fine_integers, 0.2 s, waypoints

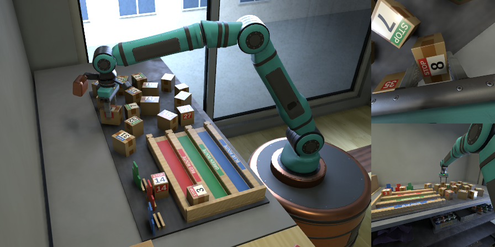R 914 70 70, 0 -1 -100, 22 97 -1, 49. Camera 677 1324 852, -4 -83 -56, -100 5 0
91444,6974,6977,3538,31174,-118,4943

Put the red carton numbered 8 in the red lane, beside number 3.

91330,6967,11391,3540,31188,0,4665
